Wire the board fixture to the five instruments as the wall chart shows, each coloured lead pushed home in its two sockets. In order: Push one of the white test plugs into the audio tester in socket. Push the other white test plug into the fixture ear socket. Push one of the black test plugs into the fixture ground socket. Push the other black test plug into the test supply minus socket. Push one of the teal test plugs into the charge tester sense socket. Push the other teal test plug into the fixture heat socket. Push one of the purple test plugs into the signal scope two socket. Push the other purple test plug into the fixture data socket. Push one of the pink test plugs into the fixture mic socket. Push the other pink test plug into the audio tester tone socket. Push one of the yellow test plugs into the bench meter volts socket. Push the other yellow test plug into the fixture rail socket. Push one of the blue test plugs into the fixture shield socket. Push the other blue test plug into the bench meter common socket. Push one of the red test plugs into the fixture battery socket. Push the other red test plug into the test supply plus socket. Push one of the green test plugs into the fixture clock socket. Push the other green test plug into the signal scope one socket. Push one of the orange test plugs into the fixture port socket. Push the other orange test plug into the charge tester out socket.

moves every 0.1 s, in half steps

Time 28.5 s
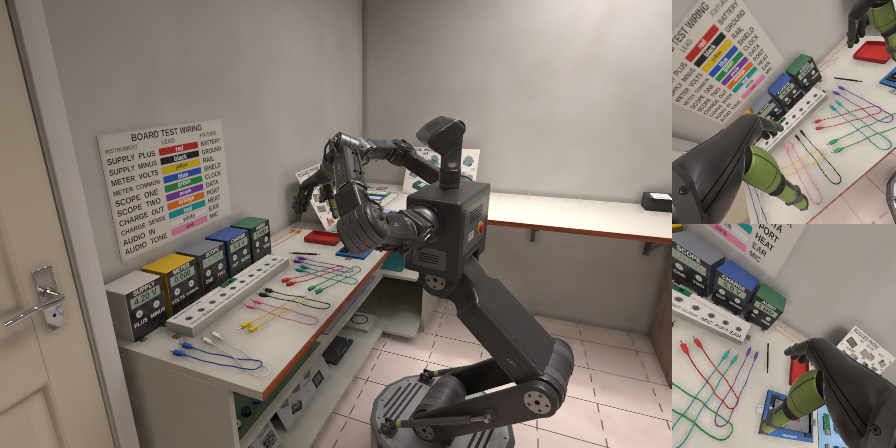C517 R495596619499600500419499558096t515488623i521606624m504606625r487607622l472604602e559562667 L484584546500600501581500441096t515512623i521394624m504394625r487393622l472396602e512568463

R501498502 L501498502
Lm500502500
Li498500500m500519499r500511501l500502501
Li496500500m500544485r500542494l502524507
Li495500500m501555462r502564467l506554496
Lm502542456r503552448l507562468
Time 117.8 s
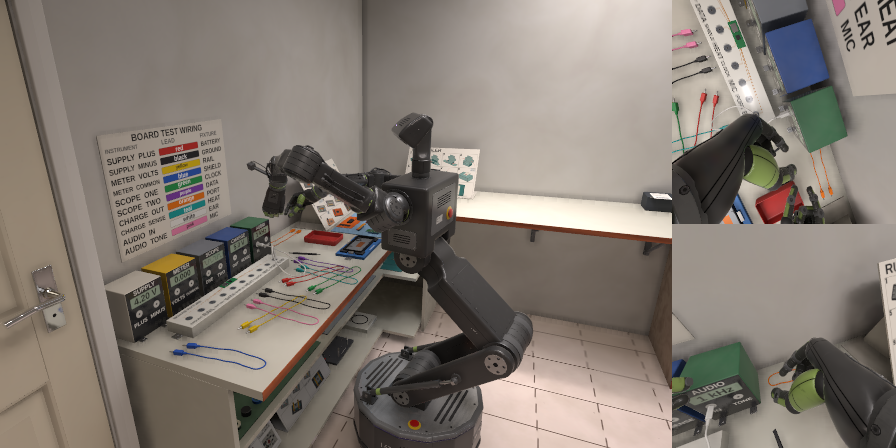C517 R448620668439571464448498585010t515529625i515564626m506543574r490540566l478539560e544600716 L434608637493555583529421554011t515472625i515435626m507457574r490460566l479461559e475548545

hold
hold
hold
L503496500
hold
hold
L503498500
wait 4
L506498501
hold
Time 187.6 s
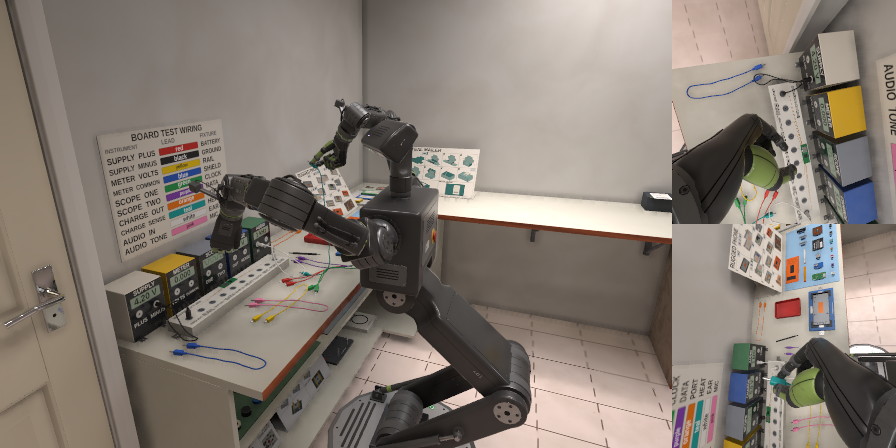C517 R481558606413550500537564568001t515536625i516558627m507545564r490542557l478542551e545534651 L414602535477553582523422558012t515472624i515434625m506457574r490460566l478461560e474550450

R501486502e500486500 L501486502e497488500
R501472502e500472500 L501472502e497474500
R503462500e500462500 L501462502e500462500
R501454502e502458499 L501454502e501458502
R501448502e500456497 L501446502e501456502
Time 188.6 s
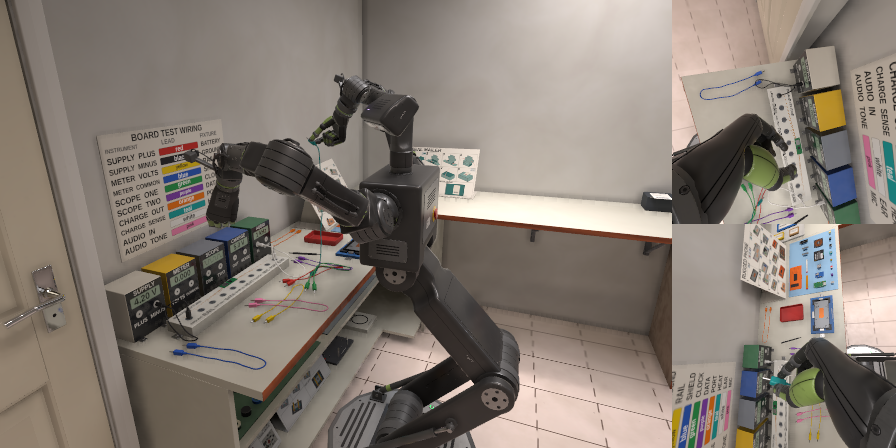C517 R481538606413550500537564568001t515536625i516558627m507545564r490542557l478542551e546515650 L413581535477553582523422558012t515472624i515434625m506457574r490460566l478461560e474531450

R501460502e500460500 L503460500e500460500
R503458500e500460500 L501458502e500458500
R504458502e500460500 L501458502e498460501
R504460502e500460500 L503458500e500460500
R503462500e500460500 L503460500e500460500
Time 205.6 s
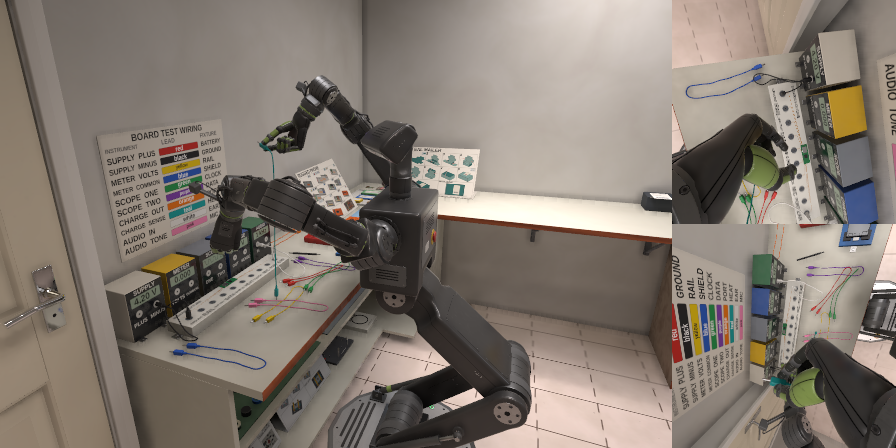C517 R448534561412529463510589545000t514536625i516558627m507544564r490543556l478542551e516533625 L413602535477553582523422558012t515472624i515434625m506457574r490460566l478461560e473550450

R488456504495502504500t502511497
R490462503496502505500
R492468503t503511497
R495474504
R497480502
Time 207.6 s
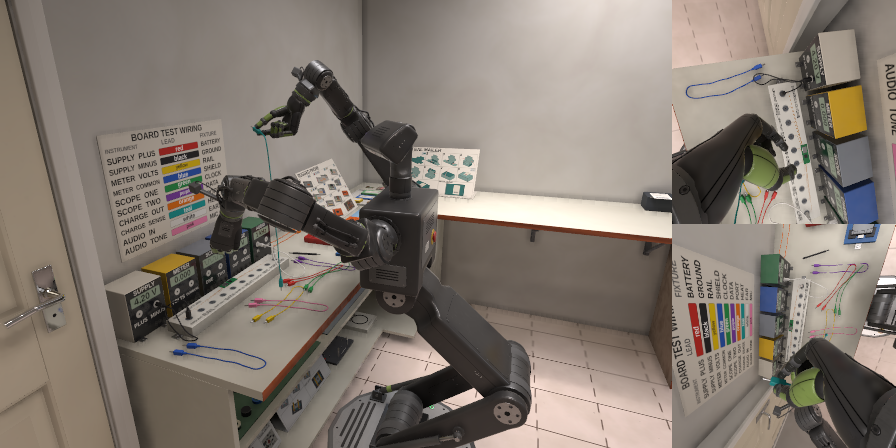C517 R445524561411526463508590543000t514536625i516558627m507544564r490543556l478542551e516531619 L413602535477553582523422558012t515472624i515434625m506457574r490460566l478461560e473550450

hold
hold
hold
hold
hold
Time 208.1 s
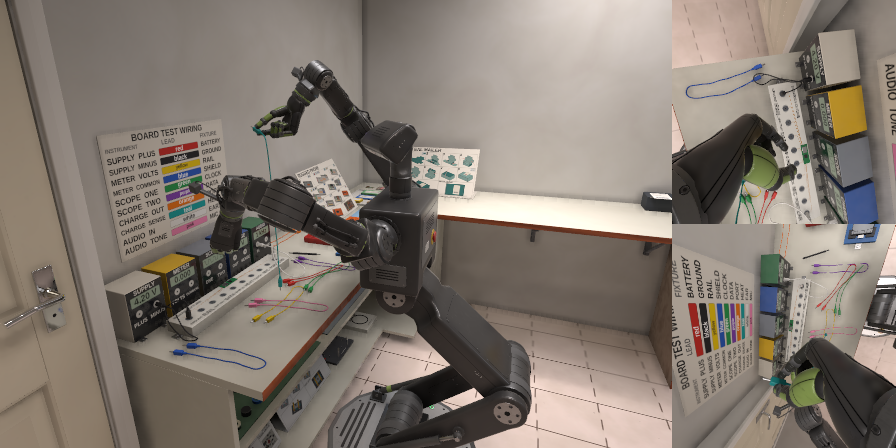C517 R445524561411526463508590543000t514536625i516558627m507544564r490543556l478542551e516531619 L413602535477553582523422558012t515472624i515434625m506457574r490460566l478461560e473550450

hold
hold
hold
Rt503511497r500500501
hold
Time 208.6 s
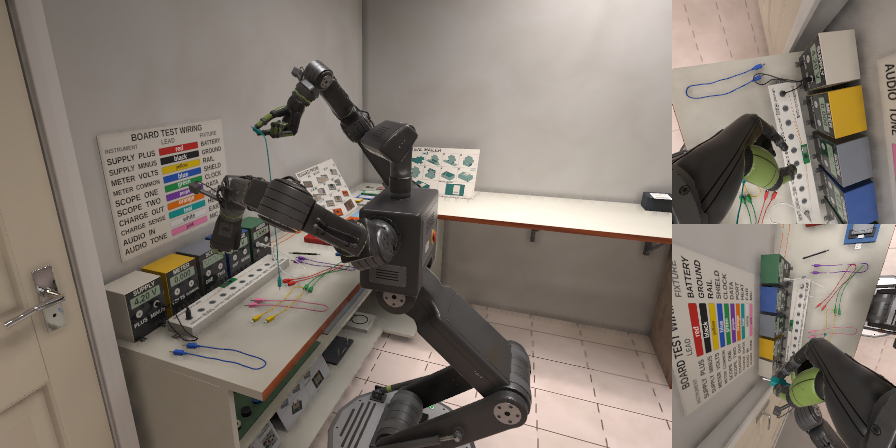C517 R445524561411526463508590543000t515536625i516558627m507544564r490543557l478542551e516531619 L413602535477553582523422558012t515472624i515434625m506457574r490460566l478461560e473550450

hold
hold
hold
hold
hold
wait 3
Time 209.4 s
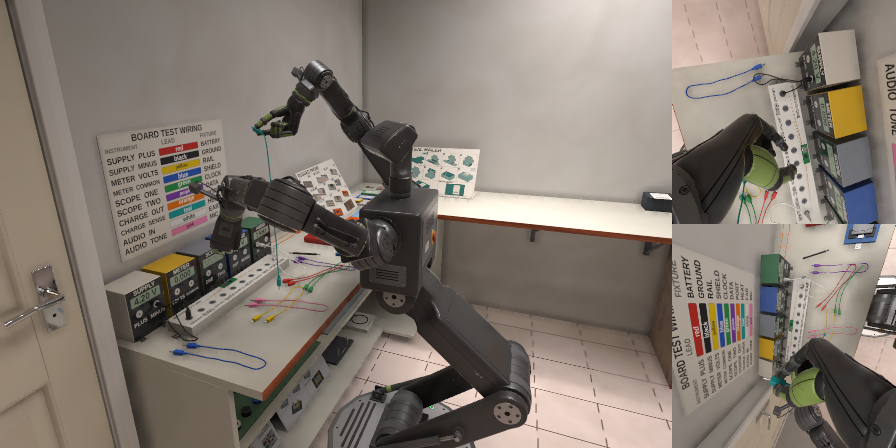C517 R445524561411526463508590543000t515536625i516558627m507544564r490543557l478542551e516531619 L413602535477553582523422558012t515472624i515434625m506457574r490460566l478461560e473550450

hold
hold
hold
hold
hold
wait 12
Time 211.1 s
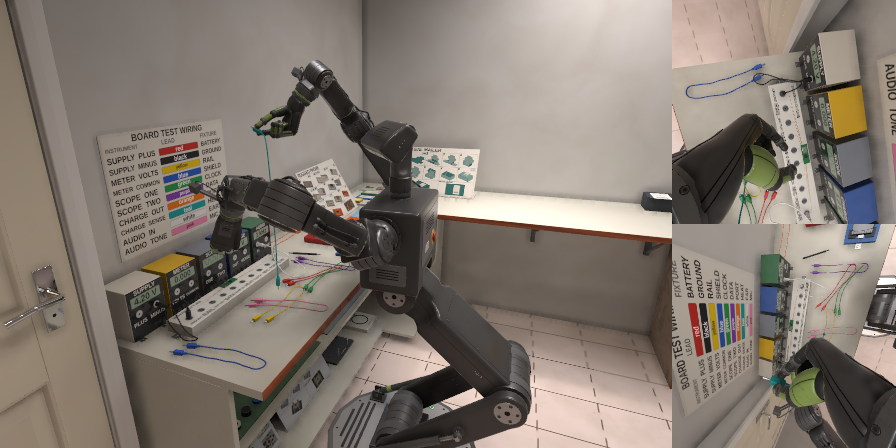C517 R445524561411526463508590543000t515536625i516558627m507544564r490543557l478542551e516531619 L413602535477553582523422558012t515472624i515434625m506457574r490460566l478461560e473550450

hold
hold
hold
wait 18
B500501502
B498508513
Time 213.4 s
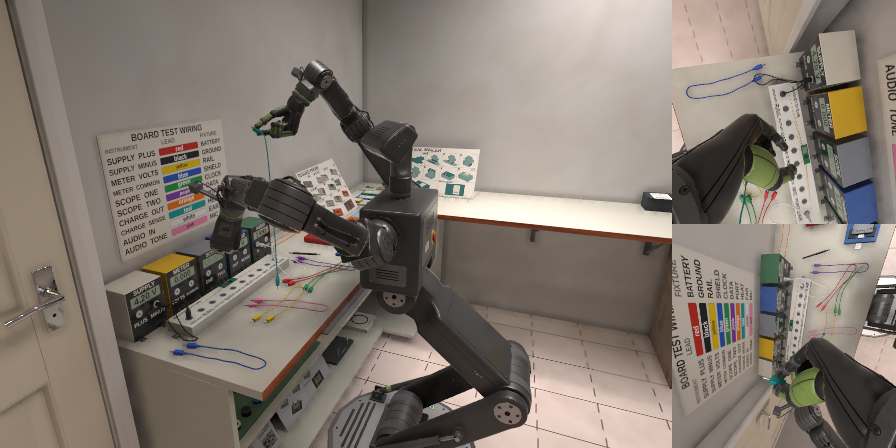C517 R445524561411526462508590543000t515536625i516558627m507544564r490543557l478542551e516531619 L413602534476553581523422558012t515472624i515434625m506457574r490460566l478461560e473550449

B494518530
R502498489500500500500 B491527545
B490531550
R503496490 B491529547
B494520534
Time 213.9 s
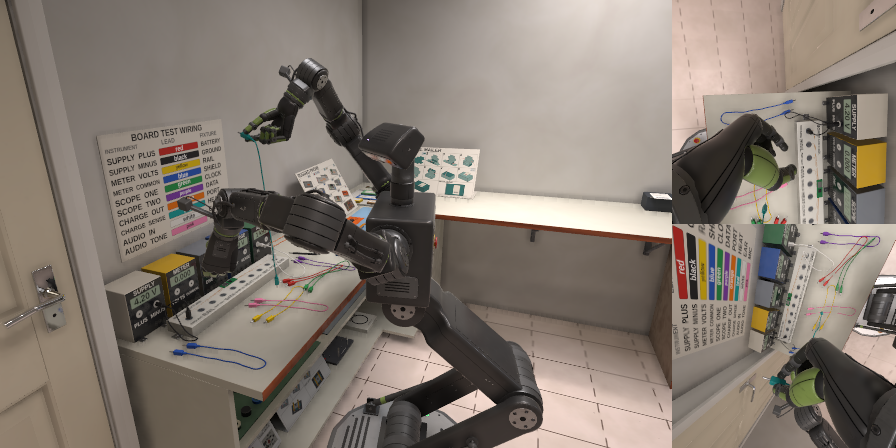C517 R443524526418526449501590544000t515536625i516558627m507544564r490543557l478542551e504531599 L416603495464553577513421560012t515472624i515434625m506457574r490460566l478461560e489551425

B497509515
hold
hold
hold
hold
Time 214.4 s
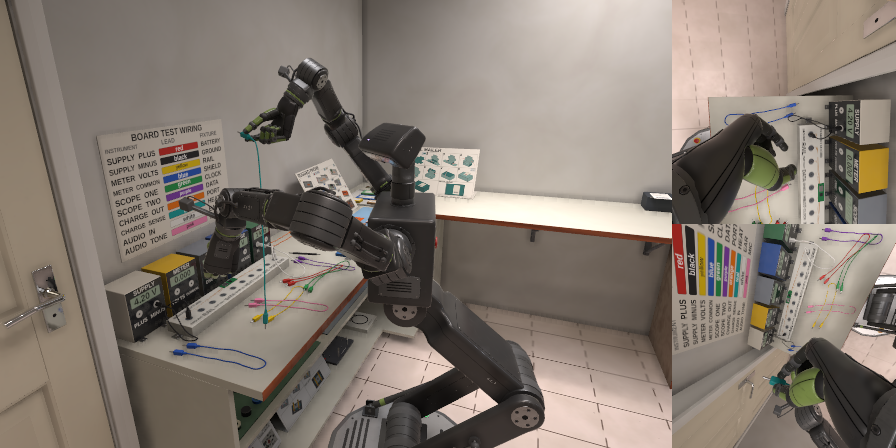C517 R443524527419526447501590543000t515536625i516558627m507544564r490543557l478542551e503531596 L417602495463553576512422561012t515472624i515434625m506457574r490460566l478461560e491550422

hold
hold
hold
hold
hold
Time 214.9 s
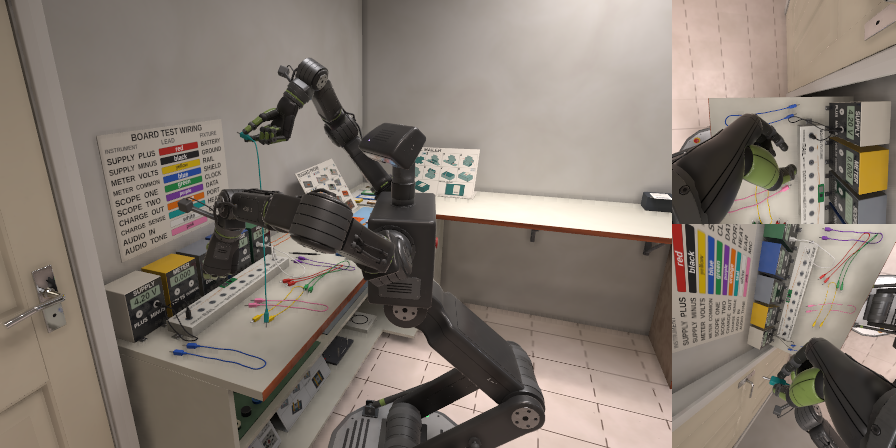C517 R443524526419526447501590544000t515536625i516558627m507544564r490543557l478542551e503531596 L417602494463553576512422561012t515472624i515434625m506457574r490460566l478461560e491550421

hold
R499498498
R493500500497500500500
R487502502494500499500
R481502504492502499500
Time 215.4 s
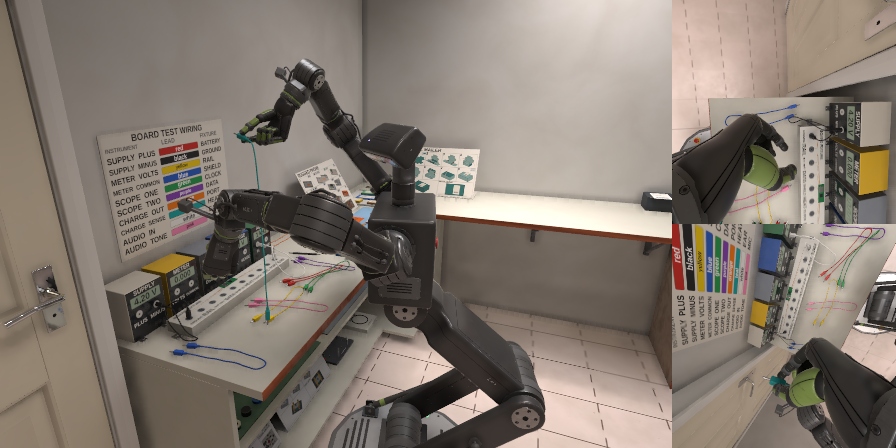C517 R441525526419525447501591541000t515536625i516558627m507544564r490543557l478542551e502531595 L417602494463553576512422561012t515472624i515434625m506457574r490460566l478461560e491550421

R474504502490502497500
R467508499489500498500
R464512499486500498500
R460514500485500496500
R459520498485500496500
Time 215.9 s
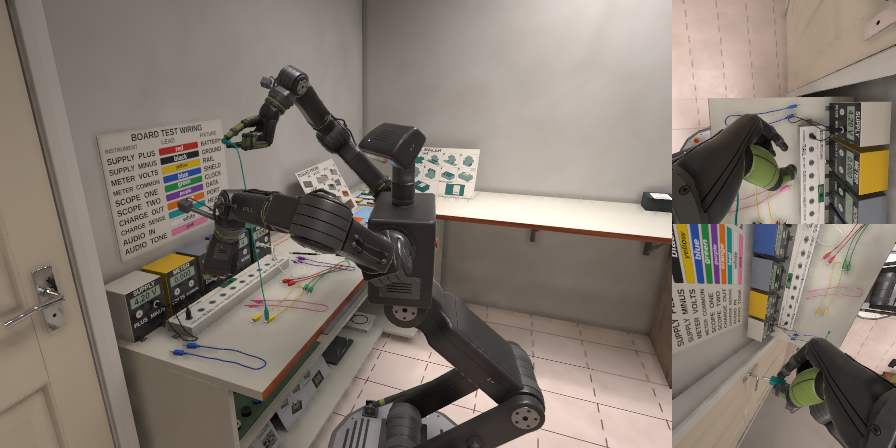C517 R430528525420521445504595530000t515536625i516558627m507544564r490543557l478542551e496536595 L417602494463553576512422561012t515472624i515434625m506457574r490460566l478461560e491550421

R462524496483498497500
R467528492482496496500
R470532490484496495500e479524508
R478534487485494493500
R487534485485492493500
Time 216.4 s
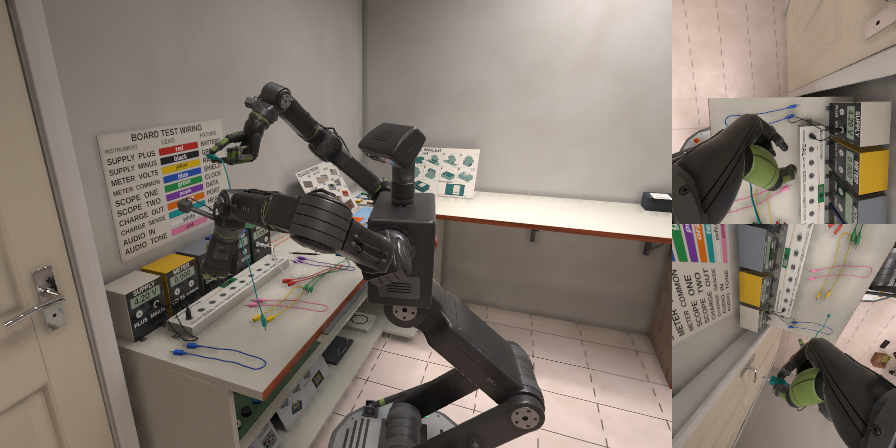C517 R421537521423516438508598515000t515536625i516558627m507544564r490543557l478542551e490543598 L417603494463553576512422561012t515472624i515434625m506457574r490460566l478461560e491550421

R499536481485492493500
R511536477488490494500
R525534474492488496500
R537532473494488495500
R548532470494488495500
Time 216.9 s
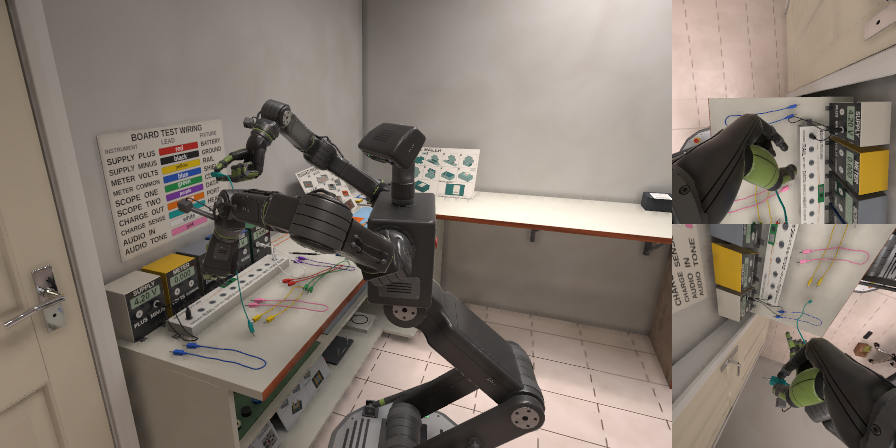C517 R427547514430514430513599507000t515536625i516558627m507544564r490543557l478542551e485550601 L417603494463553576512422561012t515472624i515434625m506457574r490460566l478461560e491550421

R556530469496486495500t501510497e497510510
R565528467498484497500e500504507
R571526465500486497500t501512496i502487495r499500499
R574524463499486496500t501510497i501488496
R576522462499486496500t502512496i502487495
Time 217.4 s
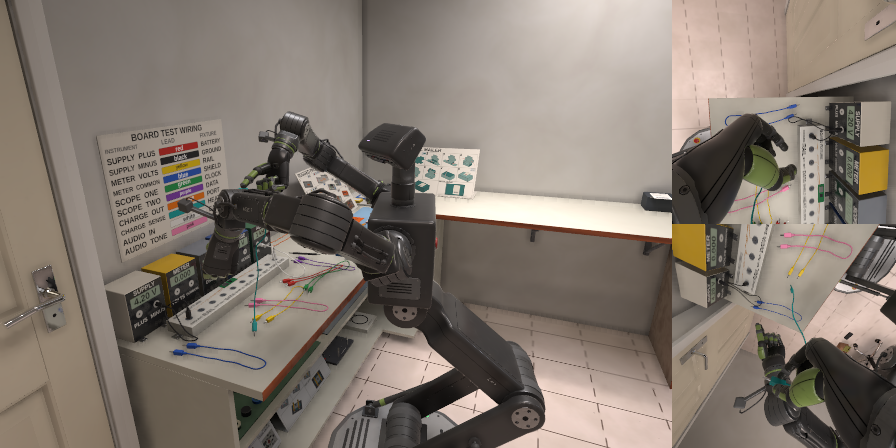C517 R445555503441515421515599508001t515535625i516557626m507544564r490543557l478542551e484552603 L417602494463553576512422561012t515472624i515434625m506457574r490460566l478461560e491551421

R574524466499486496500t501511497i501490497
R572526467500486497500e497500492
R569532469500484497500e496500491
R565536470498484497500i502489496e493506490
R558542475499486496500t502512496i502487495
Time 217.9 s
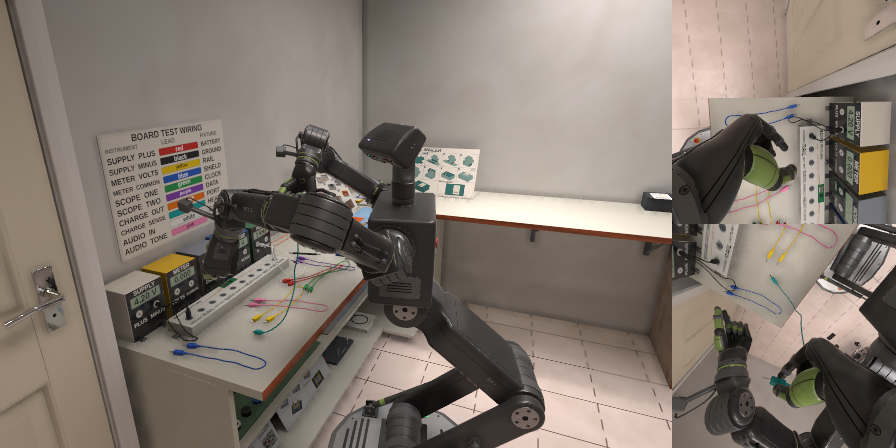C517 R462563494451516414517598509000t515535625i516558626m507544564r489543557l478542551e483553601 L417602494463553576512422561012t515472624i515434625m506457574r490460566l478461560e491550421

R551548478499486496500t502511497i502489496
R543554481499484496500
R537558486499484496500
R528562492498484497500
R521568495498486497500e484538505
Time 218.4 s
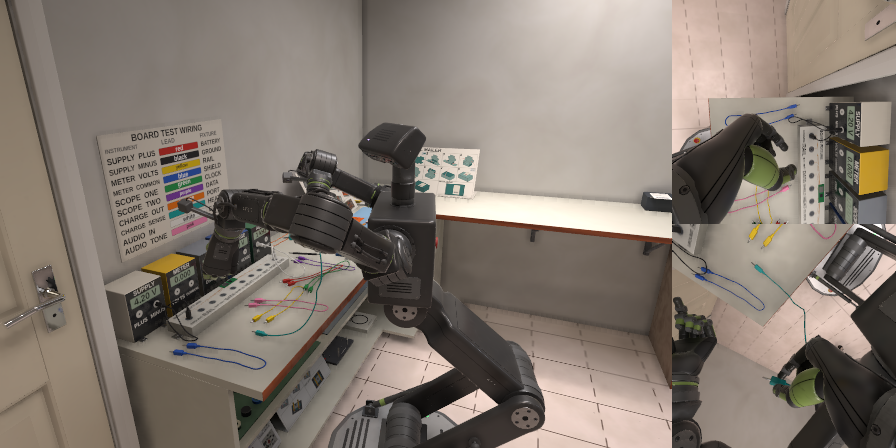C517 R474581488466517408519598511001t515535625i516557626m507544564r489543557l478542551e479561600 L417603494463553576512422561012t515472624i515434625m506457574r490460566l478461560e491550421

R513568498500488497500
R508568501500488497500
R502566503500488497500
R498560507499490498500
R496554508499492498500
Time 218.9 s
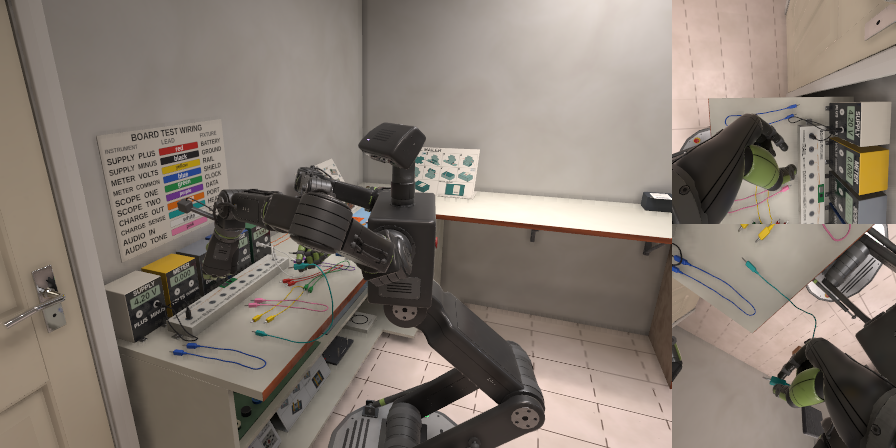C517 R475600488476517405520597513001t515535625i516557626m507544564r489543557l478542551e475574602 L417603494463553576512422561012t515472624i515434625m506457574r490460566l478461560e491550421

R494548509500494497500
R492540509
R493534508500496500500
R493528508
R495520506e500508507
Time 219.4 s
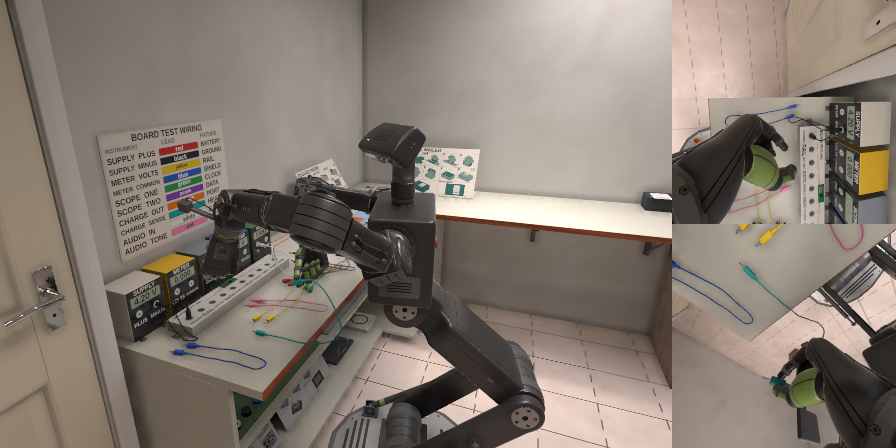C517 R472610490479518404521597513001t515535625i516557626m507544564r489543557l478542551e474583605 L417603494463553576512422561012t515472624i515434625m506457574r490460566l478461560e491550421

R496514505
R498508504
hold
hold
hold
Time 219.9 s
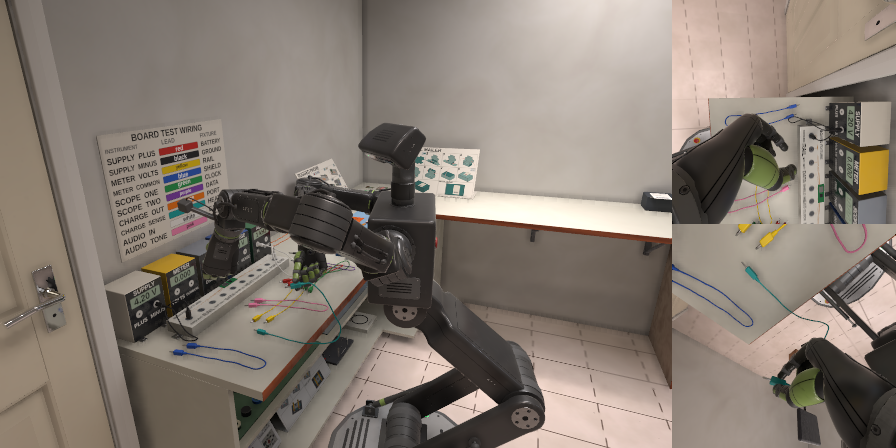C517 R471612490479518404521597514001t515535625i516557626m507544564r489543557l478542551e474583606 L417602494463553576512422561012t515472624i515434625m506457574r490460566l478461560e491550421

hold
hold
hold
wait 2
R504496502
hold
